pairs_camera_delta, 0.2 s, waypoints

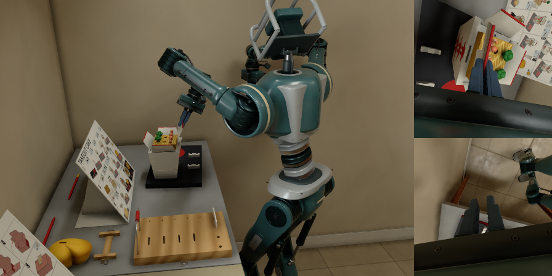R 220 -213 1925, 2 92 38, 60 29 -74, 14. L -109 -58 1676, -43 90 9, -88 -39 -27, 3. Base. Camera 836, -2 -92 -38

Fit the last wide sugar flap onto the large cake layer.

R: position x=+0 y=+0 z=+0 | L: position x=+3 y=+20 z=+8 rotation rx=-4.6 ry=+1.1 rz=+5.4 grip=+3 | base forward=+0 left=+0 turn_left=+0.0
